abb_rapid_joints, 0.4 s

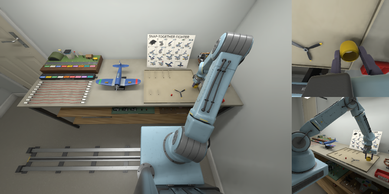R joints 24 48 -3 100 -6 38 -60, 537 -235 61, 0 0 -100, 35 -94 0, 41. Torso joints 549. Base. Camera 9 184 722, 53 0 -85, -1 -100 0
MoveAbsJ [24.4,47.7,-2.8,99.9,-5.7,37.7,-59.8], vmax, fine, tool0;
g_MoveTo 40.8;
Set_torso [549.1];
Set_base [0.0,0.0,0.0];

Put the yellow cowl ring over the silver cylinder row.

MoveAbsJ [23.0,45.7,-0.8,104.3,-3.7,30.6,-58.4], vmax, fine, tool0;
g_MoveTo 31.8;
Set_base [0.0,0.1,0.0];
